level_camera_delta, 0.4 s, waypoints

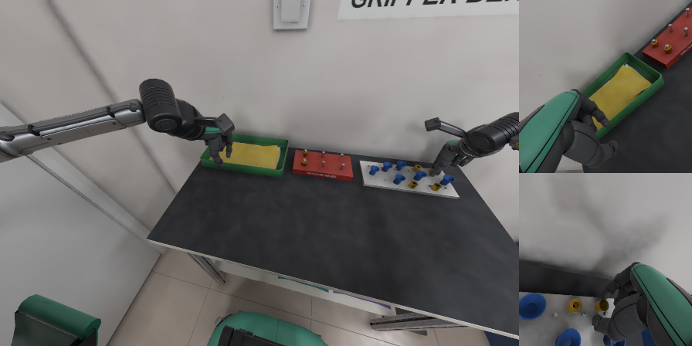R 537 419 386, 1 100 -2, 66 1 75, 15, tips 15 26 124, 15 68 126, 7 43 74, -10 40 66, -21 39 59. L -112 317 358, 0 100 0, -36 0 -93, 12, tips 15 -27 124, 15 -66 126, 6 -43 74, -10 -40 66, -21 -39 60. Base. Head 14 35. Camera 446, -4 73 68, 100 5 0

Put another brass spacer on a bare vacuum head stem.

R500500500500500500488t500507500i501489500m500500500r500500500l500500500 L500500500500500500501t500500500i500500499m500500500r500500499l500500500 B500500500
